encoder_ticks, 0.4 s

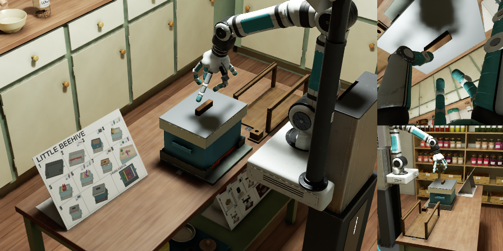R joints 1 -12 130 0 45 -1, 474 -5 323, 29 0 -96, 96 0 29, 48, tips 0 -32 146, 112 -36 130, 19 25 146, -19 26 146, -113 -36 129. Torso joints 690. Base. Camera -608 1546 1488, 49 -65 -58, -80 -60 0
2059,1913,3528,2051,2558,2038,48,0,-32,146,112,-36,130,19,25,146,-19,26,146,-113,-36,129,690,0,0,2048

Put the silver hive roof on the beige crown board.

done
